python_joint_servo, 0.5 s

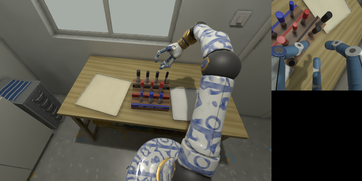R joints 12 44 11 61 29 86 -24, 610 91 265, -11 60 -79, 96 26 6, 40, tips 0 -28 147, 24 14 147, -24 14 147. Torso joints 534. Base. Camera 14 161 751, 61 8 -79, 13 -99 0
arm.servo_j([0.201, 0.776, 0.189, 1.061, 0.506, 1.500, -0.419])
arm.gripper.move(0.040)
arm.move_thumb(0.000, -0.028, 0.147)
arm.move_index(0.024, 0.014, 0.147)
arm.move_middle(-0.024, 0.014, 0.147)
torso.move(0.534)
base.move(0.000, 0.000, 0.000)

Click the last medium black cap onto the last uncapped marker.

arm.servo_j([-0.020, 0.707, 0.083, 1.043, 0.224, 1.440, -0.313])
arm.move_thumb(0.000, -0.029, 0.147)
